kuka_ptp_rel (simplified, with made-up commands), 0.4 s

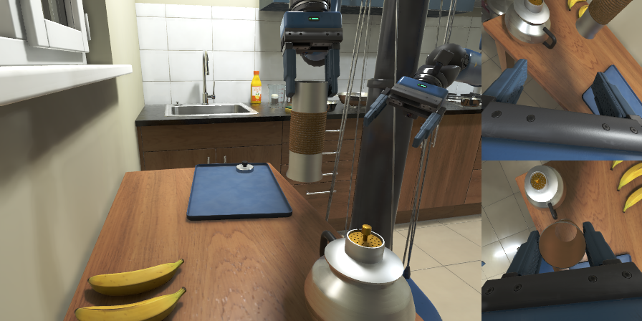R joints -8 22 98 7 -100 162, 612 -110 346, 32 17 -93, 48 -88 0, 59. L joints -28 -19 116 1 -42 -161, 446 20 261, 71 -39 -59, -28 -92 27, 94. Torso joints 835. Camera 1130 22 387, -85 -43 -31, -46 89 0

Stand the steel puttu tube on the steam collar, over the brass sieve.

R: PTP_REL {A1 -6.05, A2 12.58, A3 -20.10, A4 -0.31, A5 7.62, A6 -0.77}
R: GRIP(48.1)
